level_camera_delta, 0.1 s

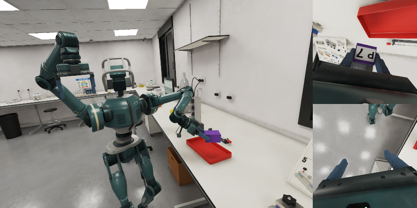R -337 71 608, 0 100 0, 80 0 60, 110. L 251 403 767, 79 60 -12, 15 0 99, 56. Base. Camera 1463, -2 24 97, 100 9 0

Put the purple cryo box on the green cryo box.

R500500499500500500500 L500500500500500500488 B455491534
